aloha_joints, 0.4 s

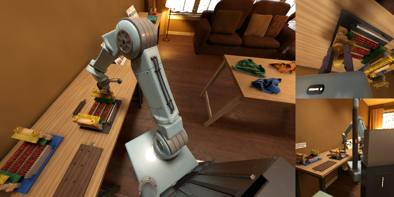R joints -4 30 25 107 -32 54 -65, 508 180 940, 0 0 -100, -100 4 0, 27. Torso joints 485. Camera 4 150 1463, 52 -28 -81, -47 -88 0
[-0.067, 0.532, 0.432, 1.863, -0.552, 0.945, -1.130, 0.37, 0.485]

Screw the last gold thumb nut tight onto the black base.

[-0.245, 0.525, 0.207, 1.829, -0.396, 0.938, -0.356, 0.01, 0.485]
